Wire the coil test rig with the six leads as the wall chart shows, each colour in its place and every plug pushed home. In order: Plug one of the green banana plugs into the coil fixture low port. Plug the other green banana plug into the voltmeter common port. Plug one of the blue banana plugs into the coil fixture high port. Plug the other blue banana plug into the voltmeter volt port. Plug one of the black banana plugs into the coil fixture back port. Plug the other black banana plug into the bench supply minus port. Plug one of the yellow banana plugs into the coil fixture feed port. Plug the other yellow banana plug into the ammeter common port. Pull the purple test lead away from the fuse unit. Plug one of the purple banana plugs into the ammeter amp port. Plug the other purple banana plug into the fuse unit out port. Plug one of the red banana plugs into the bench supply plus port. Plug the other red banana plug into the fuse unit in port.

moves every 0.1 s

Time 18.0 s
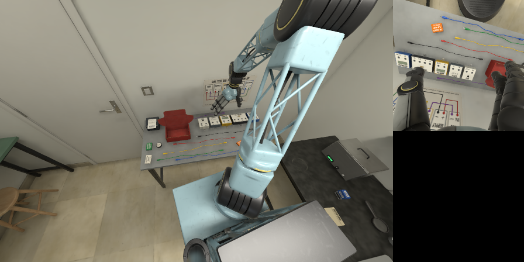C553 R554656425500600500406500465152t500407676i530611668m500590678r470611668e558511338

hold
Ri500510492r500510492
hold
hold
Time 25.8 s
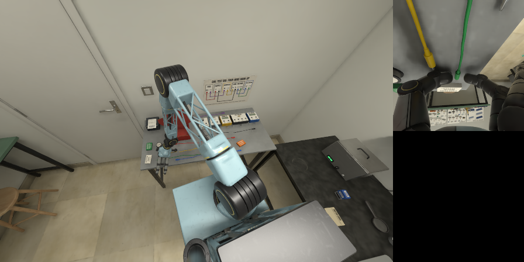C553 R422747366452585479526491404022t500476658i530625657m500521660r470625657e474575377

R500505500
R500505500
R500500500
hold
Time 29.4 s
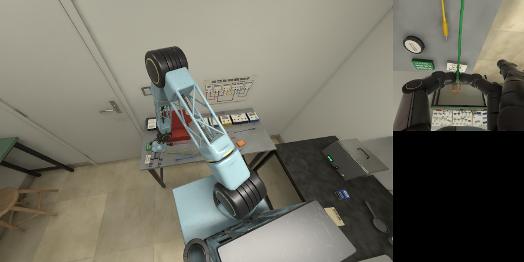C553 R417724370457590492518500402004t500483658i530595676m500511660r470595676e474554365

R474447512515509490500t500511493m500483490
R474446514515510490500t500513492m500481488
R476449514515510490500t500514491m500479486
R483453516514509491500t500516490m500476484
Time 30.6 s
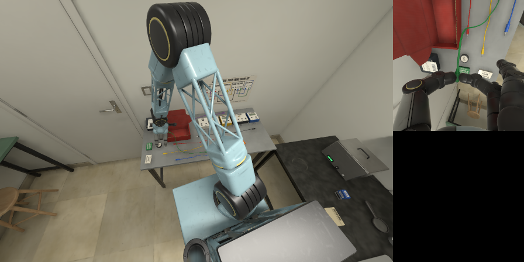C553 R437691397479594526510529405004t500483659i530594677m500510661r470594677e490524344

R552493527501498498500t500517488m500474482
R549494526501498497500
R548495526501498498500i500501500r500501500
R546495524501498498500
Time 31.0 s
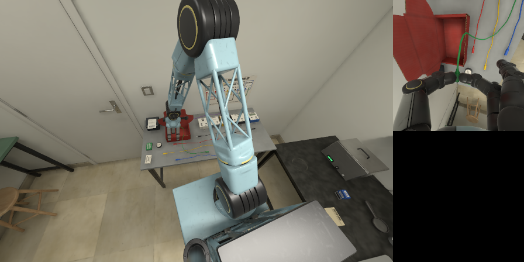C553 R457688407481594528513530406003t500483659i530595677m500510661r470595677e506522350

R545495523501498498500e537497510
R546494524501498498500e536498508
R548494526501498498500e537498507
R548494526501498498500e537498506
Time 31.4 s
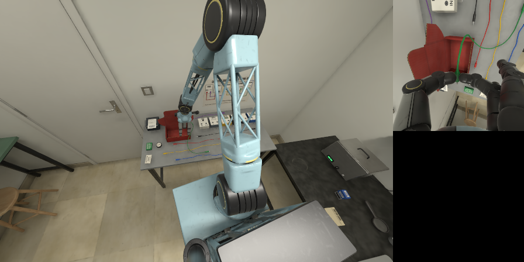C553 R475686418483594529517532407003t500483659i530595677m500510661r470595677e521521354

R545494524e535499505
R542494522501498499500
R542494522501498498500m500475483
R544495523501498498500t500514491m500480487
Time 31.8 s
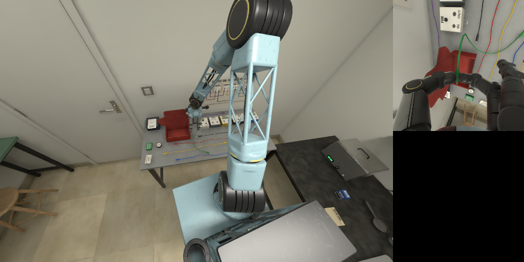C553 R493684427485594530520532408003t500483659i530595677m500510661r470595677e537521357

R547493523502501497500t500515489m500478485
R551491523503503496500t500517488m500476483
R551488522503506495500i500500499m500474482r500500499
R553488521503508494500t500516489m500477484
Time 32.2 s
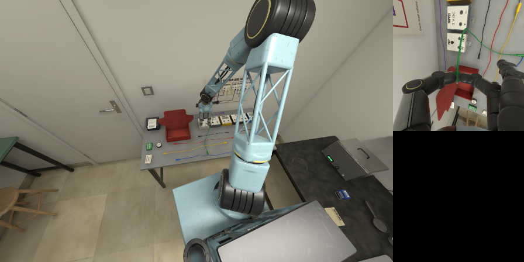C553 R513680437491594533517534408003t500483659i530594677m500510661r470594677e549521356

R553487520504510494500t500518488i500499500m500474482r500499500
R552486520505510493500t500516489m500477484
R552486520505510493500t500518488m500474482e488494493
R553487520504510493500e490496496
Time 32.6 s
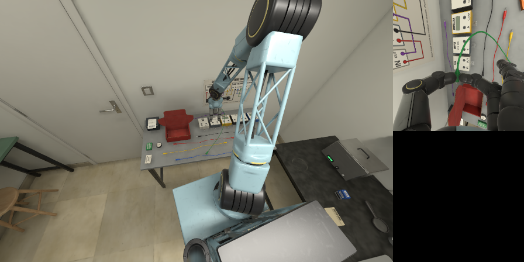C553 R535675445504592539508539408003t500484659i530594677m500510661r470594677e548519353

R553487520504510493500e492498498
R553486521504510493500i500501500r500501500e492499500
R553486520504510493500
R553486521504510493500
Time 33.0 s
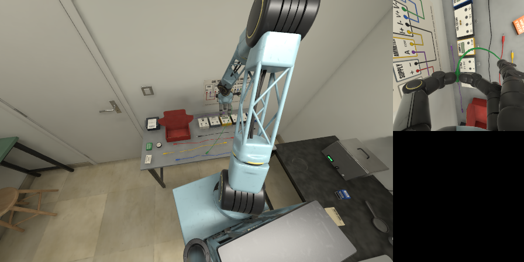C553 R556670453517589542499543410003t500484659i530595676m500510661r470595676e547518352

R553487520505510493500
R552487521505510493500
R550490520504509492500
R548495519503508491500
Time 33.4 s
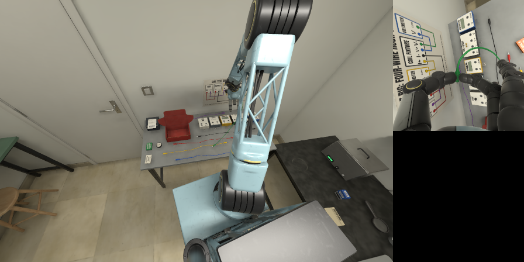C553 R578665462531585544492548413003t500484659i530595677m500510661r470595677e547520355

R542510514501506488500e482518525
R533525509499504485500e476527534
R526540505497502482500e468536542
R522547504496500480500e465545545
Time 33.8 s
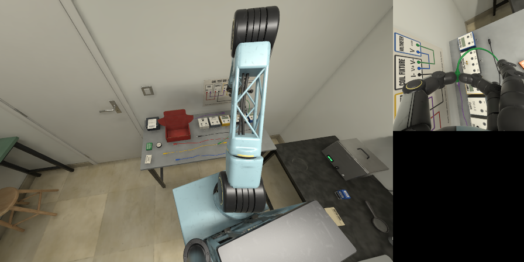C553 R592677465549578540497547412003t500484659i530595677m500510661r470595677e540530367

R522552502495500479500e477550546
R522554501495500479500e498553544
R523554501495500480500e516556542
R523555500495500480500e525560539
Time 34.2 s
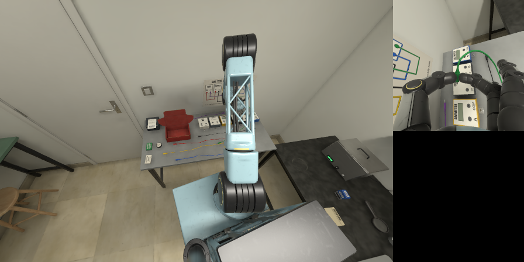C553 R602697466568565534509539408003t500484659i530595677m500510661r470595677e538551384

R521553501495500481500e519563536
R521550503494500483500
R522541508491499486500
R522531513487499490500
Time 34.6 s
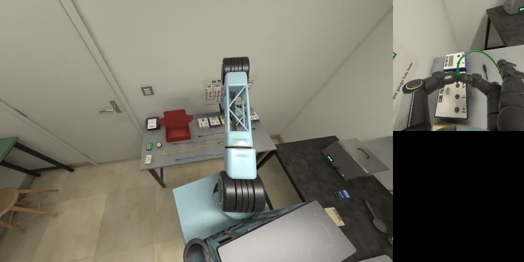C553 R611714467580553529516528405003t500484659i530595677m500510661r470595677e542575397

R523522516485499493500
R523517518484500496500
R519513517485500497500
R515509513489500498500
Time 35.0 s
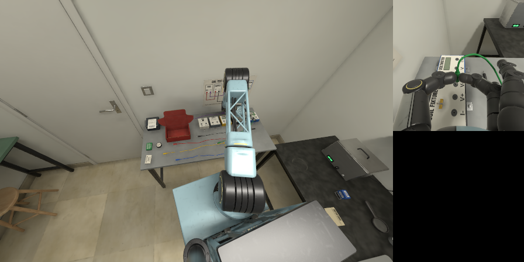C553 R620722475584552516517503402003t500484659i530595677m500510661r470595677e548589401

R508506507494499499500
hold
R500500501t500514489i500498500m500479486r500498500
R500500500500500500500t500511492i500496501m500484490r500496501
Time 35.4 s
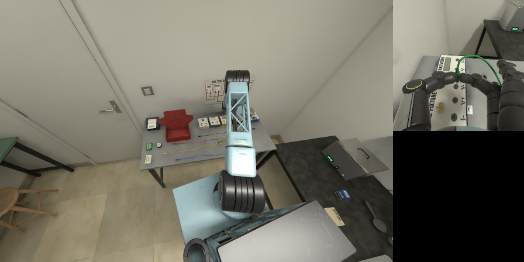C553 R622723476584552515518500402003t500484659i530593677m500511661r470593677e550592402

R500500500t500509494m500488493
Ri500499500r500499500
Ri500502500r500502500
hold
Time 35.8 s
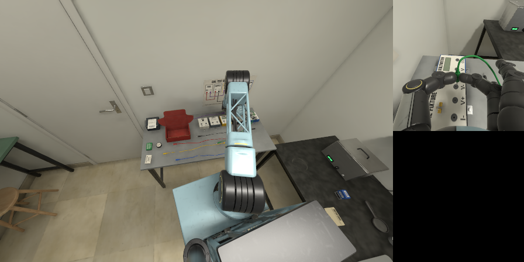C553 R622723476584552515518500402004t500484659i530593677m500511661r470593677e550592402

hold
R500504500
R500508501
R500514501501500499500
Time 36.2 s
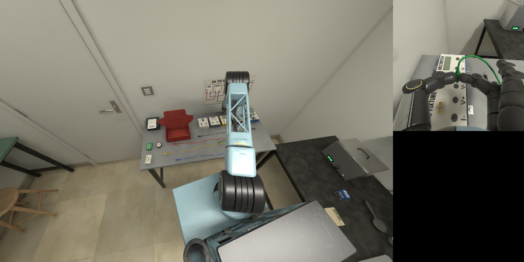C553 R622725476584551515518500402004t500484659i530594677m500511661r470594677e550594402

R500517501
R501518501501500499500
R502514501
R502511500
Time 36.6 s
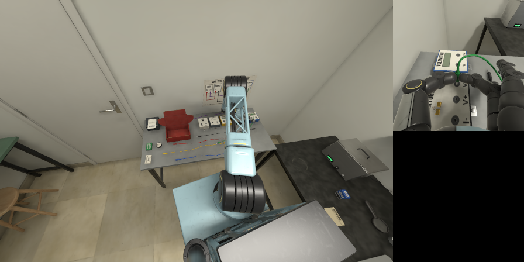C553 R623732476585550515517501402004t500484659i530594677m500511661r470594677e549600404

R502508500i500501499r500501499
R500505500
R499504499
R496503500
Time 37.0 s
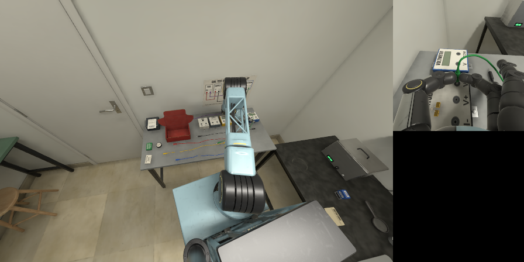C553 R623733477585550516517501402004t500484659i530594676m500511661r470594676e550603404

R494503499500500502500t500510493m500485490
R495503499499500505500t500512492m500482488
R497501499498500508500t500511494i500499500m500483489r500499500
R500501499498500509500t500512493m500480488
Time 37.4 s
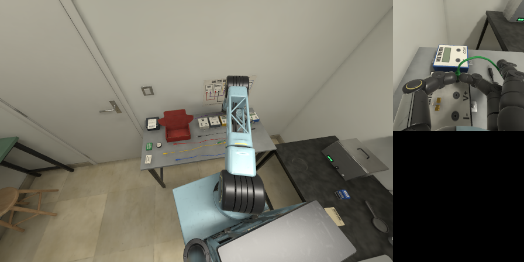C553 R621734476581556515517501402004t500484658i530594676m500511661r470594676e552600404

R500501500499500509500t500514492m500478486
Rt500516490i500501500m500476483r500501500
Rt500517489m500473481
Rt500518488m500472480
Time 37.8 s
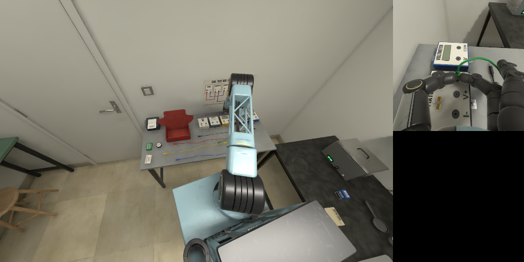C553 R621734476578561515518501402003t500484659i530595676m500511661r470595676e556597403

hold
hold
hold
hold
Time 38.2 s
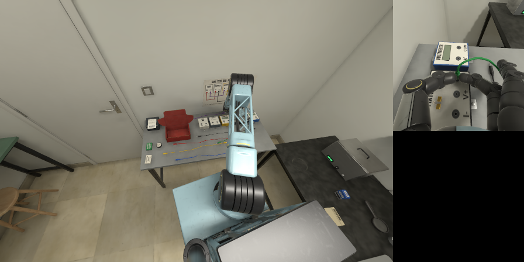C553 R621734476578561515518501402003t500484659i530595676m500511661r470595676e556597403

R500502500
R500503500
R500504499
R500504499
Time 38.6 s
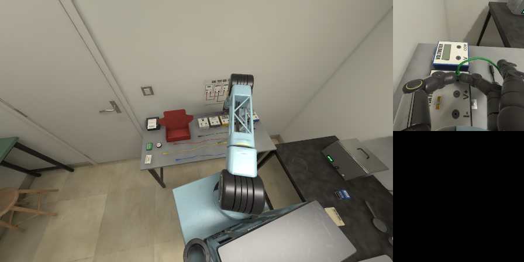C553 R621735476578561515518501402003t500484659i530595676m500511661r470595676e556597403

R500504499
R500506500
R500508500
R500509499
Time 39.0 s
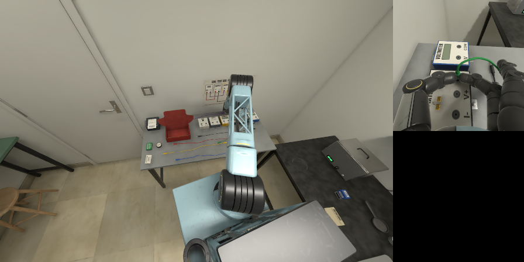C553 R621735477578561515517502402003t500484659i530595676m500511661r470595676e556598403

R500510499499500501500
R500511499
R501508499
hold
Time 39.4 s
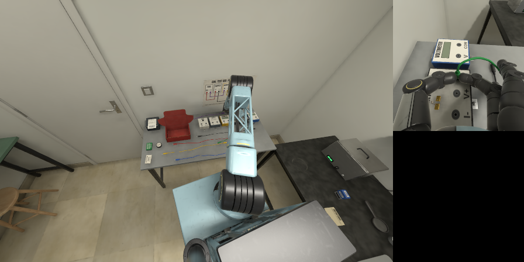C553 R621737477577562515518501402004t500484659i530595676m500511661r470595676e556599403

hold
hold
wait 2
Rt500518488r500501500
Rt500511492i500509495m500482487r500509495
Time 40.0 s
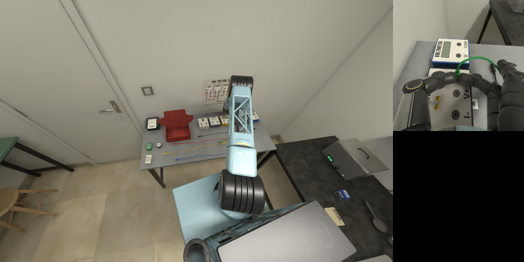C553 R621737477577562515518501402003t500484659i530595676m500511661r470595676e556600403

R501503500t500500498i500517491m500499495r500517491
R501502500t500492501i500522487m500510499r500527482
Rt500491501i500519487m500512500r500522484
R499499499t500492500i500514489m500512502
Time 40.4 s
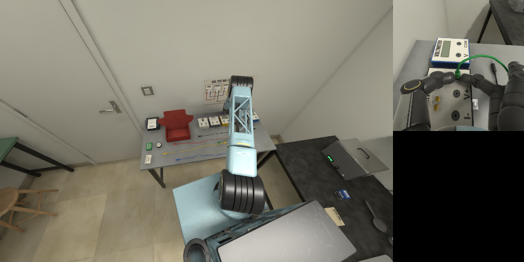C553 R621738476577562514518501402015t500479659i530616664m500517659r470619662e556600403

R497497499t500497499i500509492m500505501
R494495499i500505496m500501500
R489492499
R484488499
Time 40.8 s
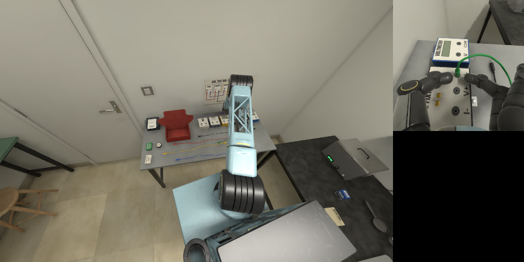C553 R619736476577562514518501402023t500476658i530625657m500522660r470624657e555598403

R477483500
R472478500500501501500
R469477496499500504500
R469481489497500508500
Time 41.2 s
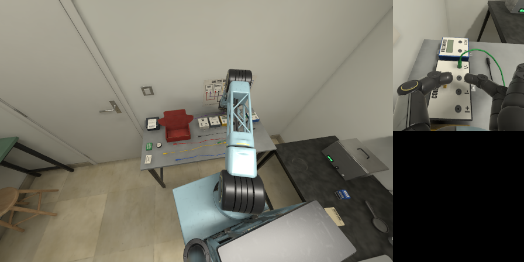C553 R608728475576563514518501402023t500476658i530625657m500522660r470625657e551589401

R472489481496499513500
R475496474495499516500
R477501470495499518500
R477502469494499519500
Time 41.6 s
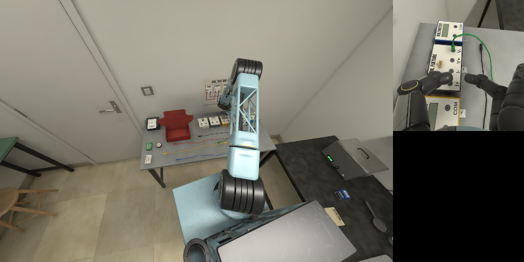C553 R597726466562578512519499402023t500476658i530625657m500522660r470625657e557575396

R477502469494499520500
R477502469494498520500
R477503469494498520500
R476503470493498520500
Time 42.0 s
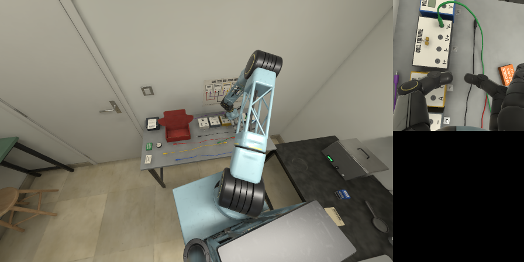C553 R587727453540591507523497403023t500476658i530625657m500522660r470625657e570566389

R477503470493498520500
R477503470493498520500
R477503469492498520500
R476503470492498520500
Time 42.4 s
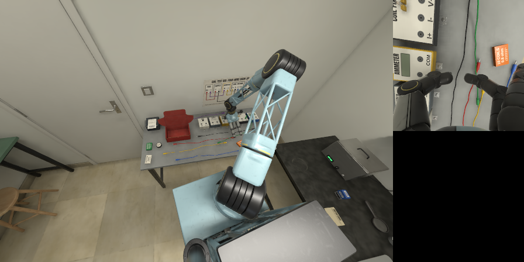C553 R577727441516599499527494404023t500476658i530625657m500522660r470625657e588565381

R476503470492498520500
R476503470492497520500
R476504470492497519500
R476504470492497519500
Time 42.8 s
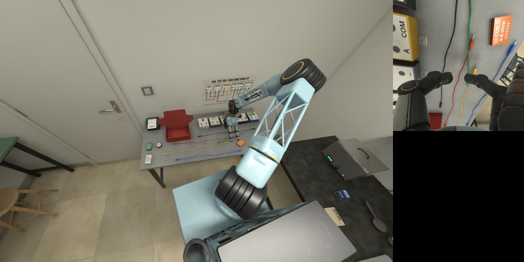C553 R567728429492599488533491406023t500476658i530625657m500522660r470625657e606571373

R476504471492497519500
R477504471492497519500
R477505471492497519500
R477506473492497518500
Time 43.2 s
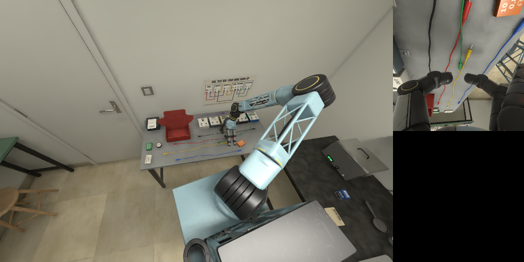C553 R557729417470593477539490409023t500476658i530625657m500522660r470625657e622583366

R482512479493498514500
R488518486495499510500
R494519492
R498516496
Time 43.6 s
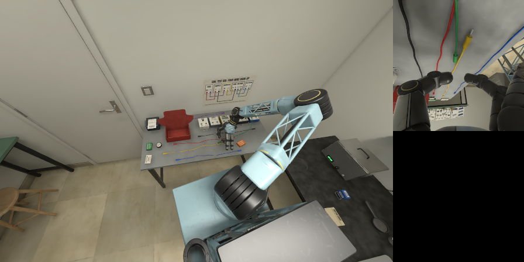C553 R551735411458585470543490410023t500476658i530625657m500522660r470625657e629597364

R500509499
hold
hold
hold
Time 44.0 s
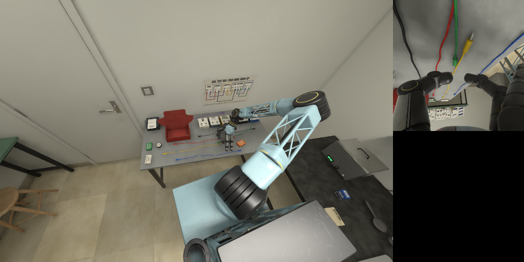C553 R551737411457585470543490410023t500476658i530625657m500522660r470625657e629599365

R499505501
R498512503e497508505
R498518504501500501500e497515507
R498520504
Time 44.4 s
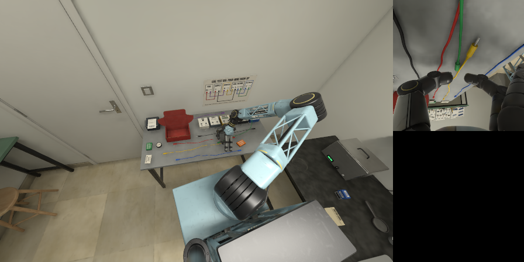C553 R551743412457585470543491410023t500476658i530625657m500522660r470625657e628602366

R500516502
R500512500
hold
R500502500
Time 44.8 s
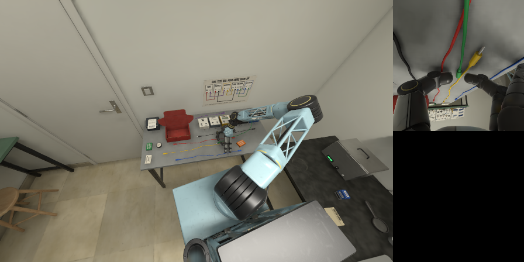C553 R551747412457585471543491410023t500476658i530625657m500522660r470625657e628606367

hold
hold
hold
hold
R500501499
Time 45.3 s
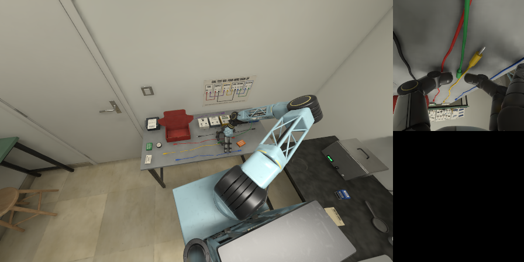C553 R551747412457585471543491410023t500476658i530625657m500522660r470625657e628606367

R500503499
R500504500
R500505500
R500505500
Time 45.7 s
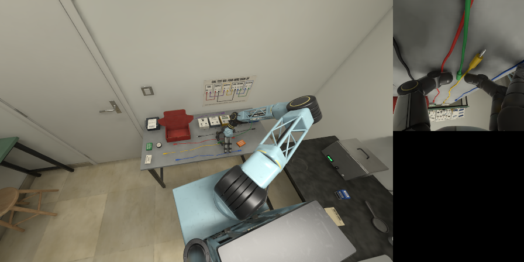C553 R551748412457585471543491410023t500476658i530625657m500522660r470625657e628607368

R500505499
R500499499
R500499499
Rt500499501
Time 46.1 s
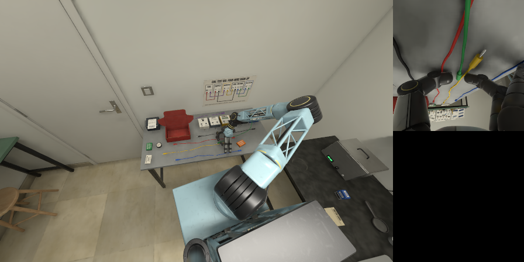C553 R551748412457585471543491410023t500476657i530625657m500522660r470625657e628607367

Rt500500501
R500500500
hold
Rt500503500m500497500
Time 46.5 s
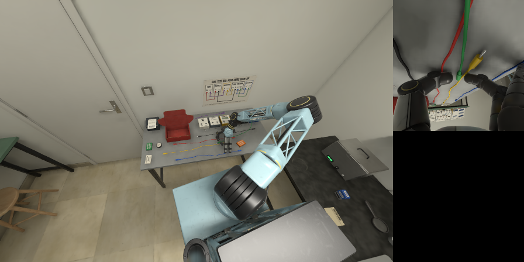C553 R551748412457585471542491410023t500476658i530625657m500522660r470625657e628607367

Rt500505500m500495500
Rm500495500
Rt500504500m500495500
Rt500504500m500495500
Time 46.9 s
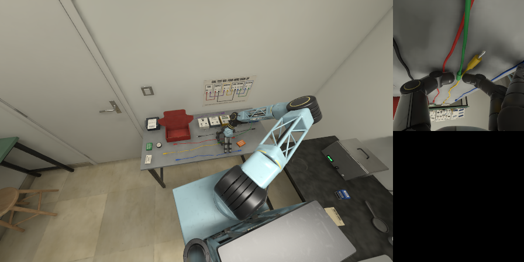C553 R551748412457585471543491410014t500480658i530625657m500517660r470625657e628607367

Rm500495500
Rt500504500m500495500
Rt500504499m500495500
Rt500505499m500495500
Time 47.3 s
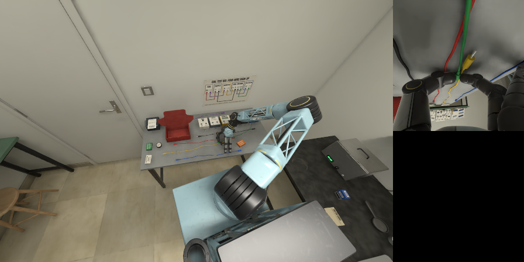C553 R551748412457585471543491410005t500483658i530625657m500512660r470625657e628607367

Rt500500499m500499500
Rt500504497i500498502m500494496r500498502
Rt500505497i500496503m500492496r500496503
Ri500496504m500492496r500495504
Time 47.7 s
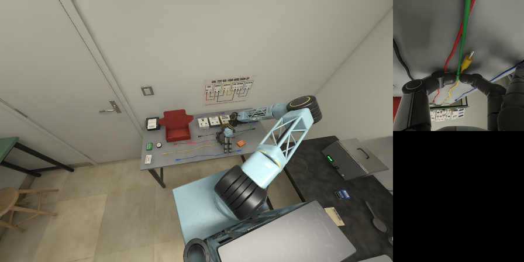C553 R551748412457585471543491410004t500484658i530624658m500511660r470623658e628607367

Rt500506497i500495504m500491495r500495504
Ri500493506m500490495r500496503
Rt500507496m500490494r500496503
Ri500493505m500489494r500496503
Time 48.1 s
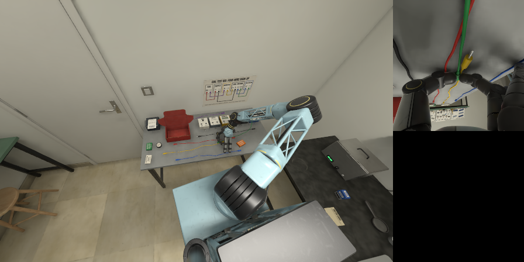C553 R551748412457585471543490410004t500484658i530621660m500511661r470617662e628607368

Rt500508496i500495504m500488493r500497503
Ri500494504r500497503
Rt500509495i500492506m500487492r500496503
Rm500486492r500494504
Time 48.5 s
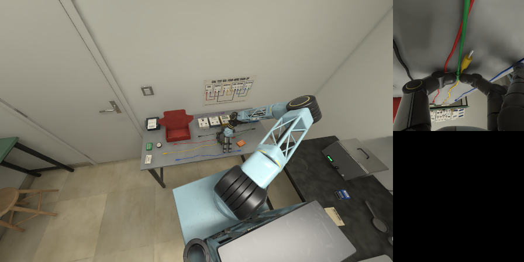C553 R551748412457585470542490410004t500484658i530620661m500511660r470614665e627607368

hold
Rt500510494i500492506m500484491r500496503
hold
Rt500511494m500483490r500497502
Rt500512493m500482489r500497502
